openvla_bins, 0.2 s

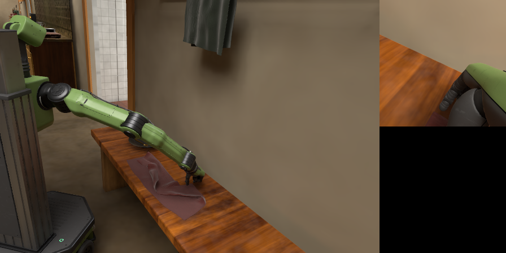R 8 284 1372, -27 80 54, 78 -15 61, 17, tips 15 24 125, 16 69 126, 6 43 74, -10 40 66. Camera 796, 7 -93 -37

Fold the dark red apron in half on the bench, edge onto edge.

128 133 130 125 132 126 45 128 128 128 128 128 128 128 128 128 128 128 128
